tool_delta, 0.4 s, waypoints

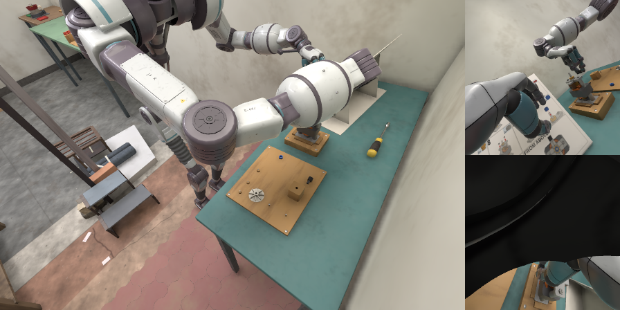R 196 561 618, -6 100 -5, -70 0 72, 1, tips 22 44 153, 24 75 155, 9 55 79. L 308 567 871, 22 79 -57, -27 61 74, 40, tips 21 -28 153, 30 -88 154, 6 -89 154. Base. Camera 1524, -9 76 65, 99 12 0

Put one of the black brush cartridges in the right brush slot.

R500500505500500500499t502514495i503485495m500500500 L500500500500500500499t500500500m500500500 B500500500
